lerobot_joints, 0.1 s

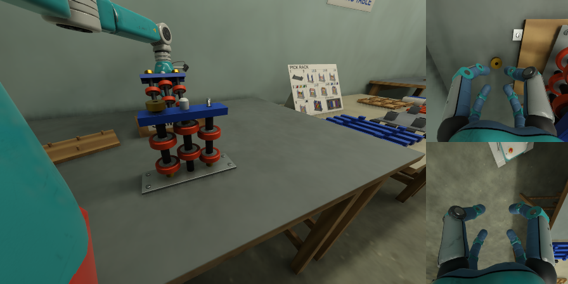R joints 130 81 -119 126 117 -71 37, 355 -286 218, 0 0 -100, 94 33 0, 57, tips 0 -35 123, 35 0 123, 0 35 123, -35 0 123. L joints 62 74 -64 41 -79 92 -89, 462 637 86, -7 -14 -99, 38 -92 10, 37, tips 0 25 123, 25 0 123, 0 -25 123, -25 0 123. Torso joints 448. Base. Head 44 30. Camera 142 63 216, 62 60 -50, 69 -72 0
{"right_j1.pos": 129.9, "right_j2.pos": 80.5, "right_j3.pos": -119.1, "right_j4.pos": 126.0, "right_j5.pos": 116.5, "right_j6.pos": -71.3, "right_j7.pos": 36.8, "right_grip.pos": 45, "right_thumb_x.pos": 0.0, "right_thumb_y.pos": -35.0, "right_thumb_z.pos": 122.7, "right_index_x.pos": 35.4, "right_index_y.pos": 0.0, "right_index_z.pos": 122.8, "right_middle_x.pos": 0.0, "right_middle_y.pos": 35.3, "right_middle_z.pos": 122.8, "right_ring_x.pos": -35.2, "right_ring_y.pos": 0.0, "right_ring_z.pos": 122.8, "left_j1.pos": 62.2, "left_j2.pos": 74.2, "left_j3.pos": -64.1, "left_j4.pos": 40.9, "left_j5.pos": -78.6, "left_j6.pos": 91.5, "left_j7.pos": -88.8, "left_grip.pos": 29, "left_thumb_x.pos": 0.0, "left_thumb_y.pos": 25.3, "left_thumb_z.pos": 123.2, "left_index_x.pos": 25.3, "left_index_y.pos": 0.0, "left_index_z.pos": 123.1, "left_middle_x.pos": 0.0, "left_middle_y.pos": -24.9, "left_middle_z.pos": 122.7, "left_ring_x.pos": -25.2, "left_ring_y.pos": 0.0, "left_ring_z.pos": 123.1, "t1.pos": 448.5, "forward.pos": 0.0, "left.pos": 0.0, "turn_left.pos": 0.0, "pan.pos": 43.9, "tilt.pos": 29.9}

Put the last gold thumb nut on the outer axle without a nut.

{"right_j1.pos": 130.0, "right_j2.pos": 80.5, "right_j3.pos": -119.1, "right_j4.pos": 126.0, "right_j5.pos": 116.5, "right_j6.pos": -71.3, "right_j7.pos": 36.8, "right_grip.pos": 45, "right_thumb_x.pos": 0.0, "right_thumb_y.pos": -35.1, "right_thumb_z.pos": 122.6, "right_index_x.pos": 35.0, "right_index_y.pos": 0.0, "right_index_z.pos": 122.7, "right_middle_x.pos": 0.0, "right_middle_y.pos": 35.3, "right_middle_z.pos": 122.7, "right_ring_x.pos": -35.3, "right_ring_y.pos": 0.0, "right_ring_z.pos": 122.7, "left_j1.pos": 57.8, "left_j2.pos": 76.4, "left_j3.pos": -63.9, "left_j4.pos": 48.9, "left_j5.pos": -78.7, "left_j6.pos": 85.2, "left_j7.pos": -82.0, "left_grip.pos": 29, "left_thumb_x.pos": 0.0, "left_thumb_y.pos": 25.6, "left_thumb_z.pos": 123.3, "left_index_x.pos": 25.7, "left_index_y.pos": 0.0, "left_index_z.pos": 123.3, "left_middle_x.pos": 0.0, "left_middle_y.pos": -25.2, "left_middle_z.pos": 122.8, "left_ring_x.pos": -25.3, "left_ring_y.pos": 0.0, "left_ring_z.pos": 123.0, "t1.pos": 448.5, "forward.pos": 0.2, "left.pos": 0.0, "turn_left.pos": 0.0, "pan.pos": 43.9, "tilt.pos": 29.9}
